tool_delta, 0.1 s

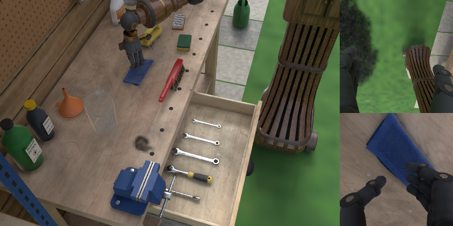R -224 1123 1208, -7 100 5, 52 8 -85, 35, tips 0 -27 145, 23 25 147, 0 25 147, -23 25 147. L 860 896 854, 0 100 0, -95 0 32, 126, tips 0 76 145, 23 -74 147, 0 -74 147, -23 -74 147. Camera 1350, -4 78 62, 100 5 0

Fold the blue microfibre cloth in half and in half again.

R503502500498501518499t500500500i500500500m500500500r500500500 L500500500
